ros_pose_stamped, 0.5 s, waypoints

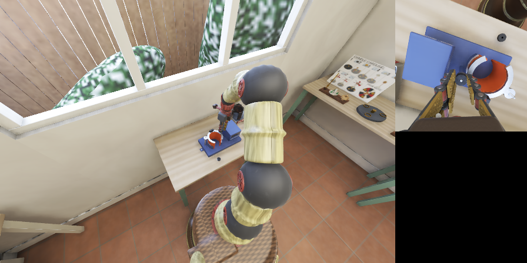R 538 -223 145, 0 0 -100, -47 88 0, 23. Camera 46 161 920, 55 -23 -80, -38 -93 0
pose: {position: {x: 0.5378, y: -0.2231, z: 0.1447}, orientation: {x: -0.243, y: 0.970, z: -0.002, w: 0.002}}
gripper: {position: 0.0234}

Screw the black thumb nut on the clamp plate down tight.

pose: {position: {x: 0.5382, y: -0.2229, z: 0.1460}, orientation: {x: 0.093, y: 0.996, z: -0.003, w: 0.004}}
gripper: {position: 0.0336}
